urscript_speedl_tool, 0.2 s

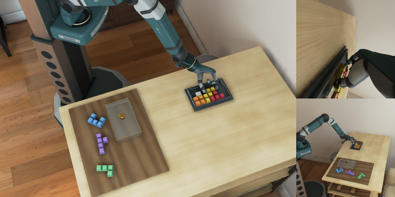R 267 1344 857, 25 69 -68, 94 0 35, 29, tips 15 16 124, 15 78 126, 7 43 74. Base. Camera 1372, -2 86 51, 100 2 0

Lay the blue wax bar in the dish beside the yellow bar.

speedl(in_tool([-0.057, -0.004, -0.056, 0.00, 0.00, 0.00]), a=5)
rq_move(190)
set_thumb([-0.001, 0.032, 0.000])
set_index([-0.001, -0.029, 0.000])
set_middle([0.000, 0.000, 0.000])
set_base([0.000, 0.000, 0.00])
